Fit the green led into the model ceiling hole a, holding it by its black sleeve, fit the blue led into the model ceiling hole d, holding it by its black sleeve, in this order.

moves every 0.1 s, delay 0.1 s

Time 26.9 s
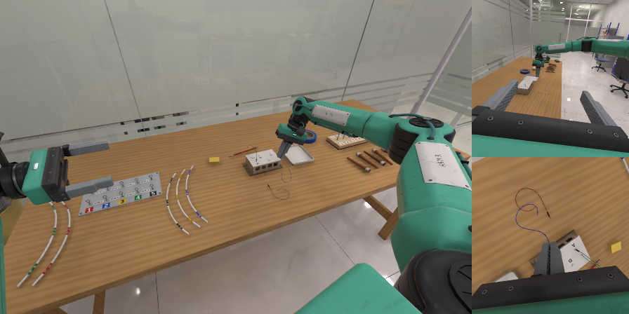C538 R540638425465593486406465500002e598571348 L426577342589508546545510411110e390638252

R497484501492513512500
R497484502492514511500
R496485502492514511500
R495486503492514512500
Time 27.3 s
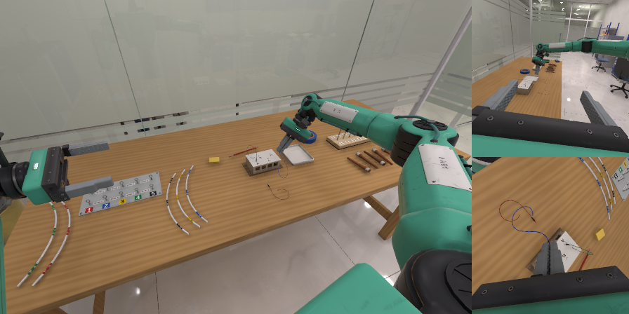C538 R539632427445582485418450526002e600572347 L426576342589508546545510411110e390638252

R495489503492514512500e501503500
R496492504492514511500
R496494505492514511500
R496496505491513512500
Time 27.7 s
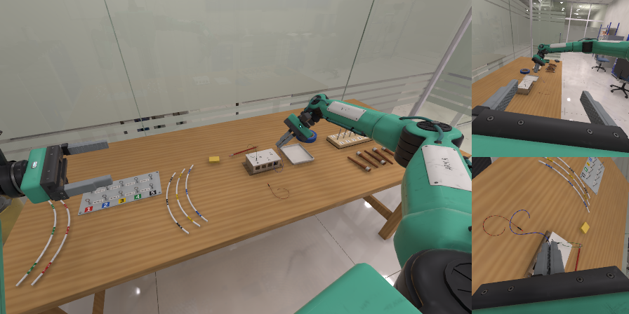C538 R537628429431572488432442545002e601572346 L426576342589508546545510411110e390638252

R496497505492513512500
R496496506492514511500
R496496505492514511500
R496496505492514512500
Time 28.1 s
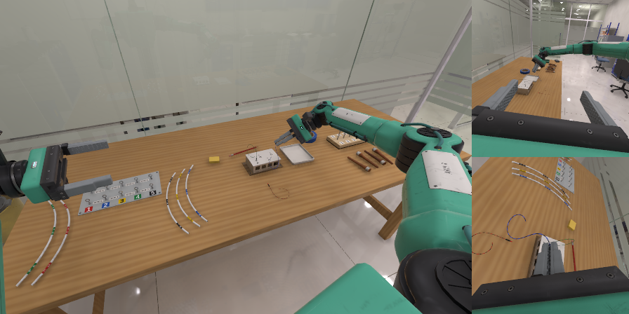C538 R535627432417556496456439566002e603576344 L426576342589508546545510411110e390638252

R497497506492514512500
R498497506492514511500
R497498506492514511500
R497499506492514512500
